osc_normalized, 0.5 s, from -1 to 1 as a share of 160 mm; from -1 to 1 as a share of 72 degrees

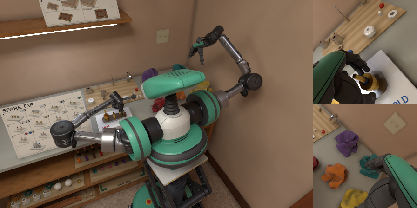R 331 -371 388, 0 0 -100, 100 0 0, 96, tips 15 -12 123, 21 106 124, 4 106 125, -13 107 122, -28 104 102. L 453 126 80, -1 0 -100, -97 25 1, 43, tips 15 -18 124, 24 -76 125, 7 -76 126, -10 -41 65, -21 -40 59. Base. Camera -436 380 920, 65 -39 -66, -51 -86 0

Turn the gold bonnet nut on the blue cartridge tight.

[0.000, 0.000, 0.000, 0.000, 0.000, 0.000, -1.00, 0.000, 0.000, 0.000, 0.000, 0.000, 0.000, 0.000, 0.000, 0.000, 0.000, 0.000, 0.000, 0.000, 0.000, 0.000, -0.007, -0.003, 0.006, 0.005, -0.006, 0.625, 0.11, 0.000, 0.000, 0.000, 0.000, 0.000, 0.000, 0.000, 0.000, 0.000, 0.000, 0.006, 0.004, 0.000, 0.000, 0.000, 0.000, 0.000, 0.000]
